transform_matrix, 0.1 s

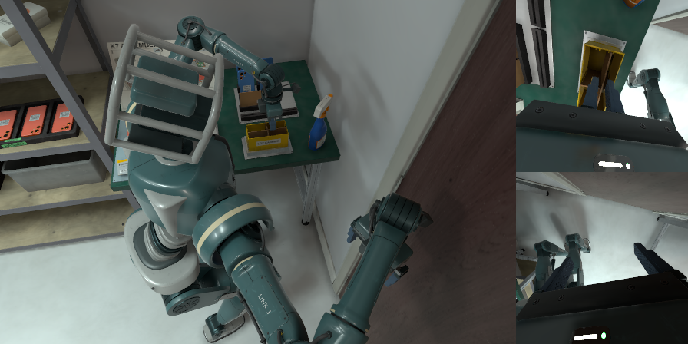R 277 -419 994, 0 0 -100, 0 -100 0, 110. L 405 155 851, 1 0 -100, -41 -91 0, 14. Base. Camera -73 -538 1739, 30 50 -81, 84 -54 -3
right matrix: 1.000 0.000 0.000 0.277 0.000 -1.000 0.000 -0.419 0.000 0.000 -1.000 0.994; gripper: 0.110
left matrix: 0.912 -0.411 0.008 0.405 -0.411 -0.912 -0.002 0.155 0.008 -0.001 -1.000 0.851; gripper: 0.014
base: 0.000 0.000 0.000

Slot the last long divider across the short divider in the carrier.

left matrix: 0.912 -0.411 0.007 0.417 -0.411 -0.912 -0.002 0.184 0.007 -0.001 -1.000 0.876; gripper: 0.032
